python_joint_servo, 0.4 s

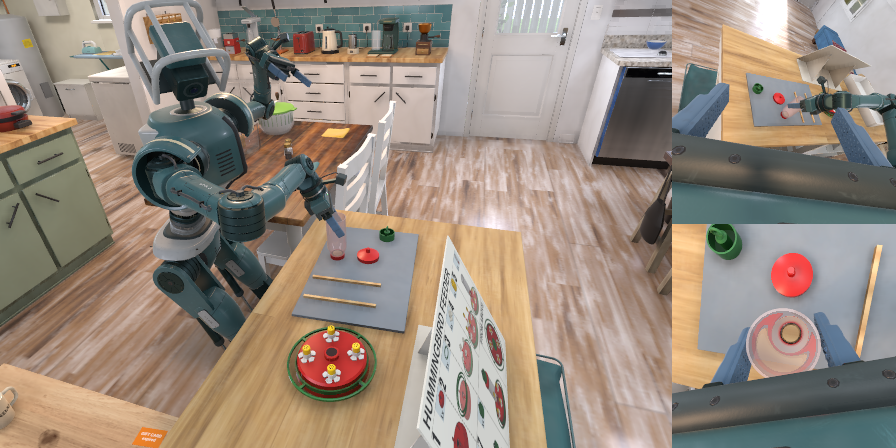R joints 93 43 -98 125 -118 77 76, 444 -119 114, 45 7 -89, 17 -98 1, 62. L joints 27 77 43 137 -64 80 43, 293 244 439, 71 -59 -38, -49 -80 34, 110. Torso joints 405. Base. Camera 542 -1076 718, -9 84 -53, 100 8 -4
right.servo_j([1.620, 0.753, -1.702, 2.185, -2.059, 1.346, 1.331])
right.gripper.move(0.062)
left.servo_j([0.473, 1.339, 0.742, 2.392, -1.117, 1.391, 0.752])
left.gripper.move(0.110)
torso.move(0.405)
base.move(0.000, 0.000, 0.000)

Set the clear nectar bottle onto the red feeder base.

right.gripper.move(0.047)
